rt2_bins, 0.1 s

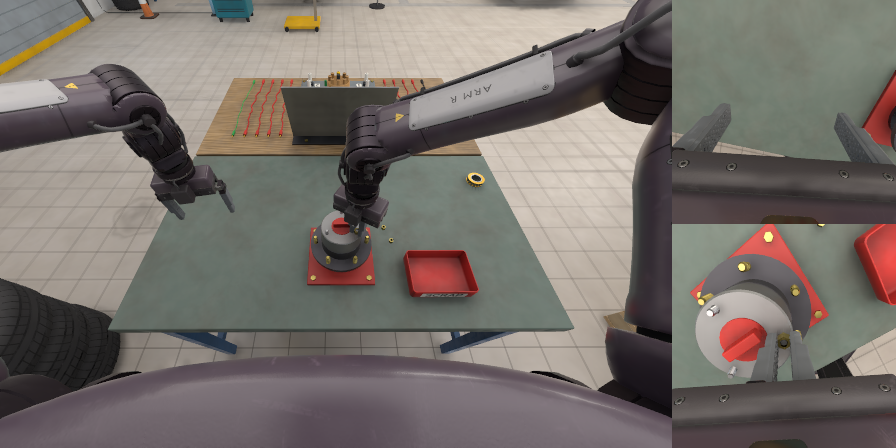R 459 -52 184, 0 -1 -100, -51 -86 1, 12. L 494 322 216, 0 0 -100, 18 -98 0, 110. Base. Head 0 55. Camera 129 2 684, 57 0 -82, 0 -100 0

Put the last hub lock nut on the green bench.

0 128 128 128 128 129 171 255 128 128 128 128 128 128 0 128 128 128 128 128
